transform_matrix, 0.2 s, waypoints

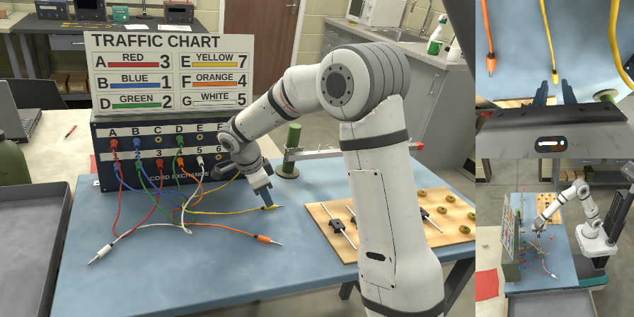R 538 1 902, -4 -44 -90, 100 -7 0, 27. Base. Camera -108 362 1464, 79 -33 -52, -34 -94 8
matrix: 0.064 0.997 -0.035 0.538 0.893 -0.073 -0.445 0.001 -0.446 -0.003 -0.895 0.902; gripper: 0.027
base: 0.000 0.000 0.000

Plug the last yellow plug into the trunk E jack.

matrix: 0.065 0.997 -0.037 0.539 0.889 -0.075 -0.452 -0.002 -0.453 -0.004 -0.891 0.886
